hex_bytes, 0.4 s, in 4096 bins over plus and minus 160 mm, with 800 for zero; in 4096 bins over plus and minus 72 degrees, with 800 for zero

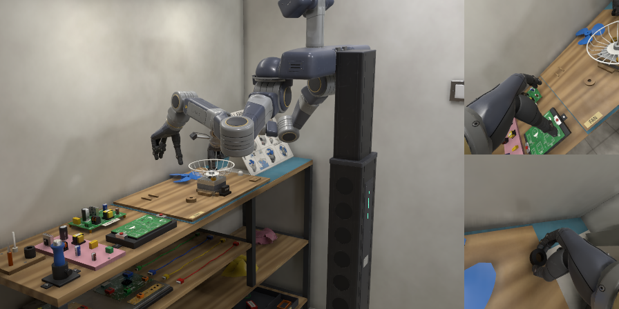R -99 627 2250, 0 100 0, -12 0 99, 35, tips 15 21 124, 23 71 125, 6 72 125, -9 40 64, -21 39 58. L -220 436 1690, 0 100 0, 71 0 -71, 96, tips 15 12 123, 24 -106 124, 6 -106 125, -10 -40 66, -21 -39 59. Base. Camera 1476, 0 24 97, 100 2 0

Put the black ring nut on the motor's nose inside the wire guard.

8037FE7EE800800800CBE80E8237F08007DB7FE8017E77F97FE7FE7D57FE80E7E4800800800800800800000800800800800800800800800800800800800800800800800800800
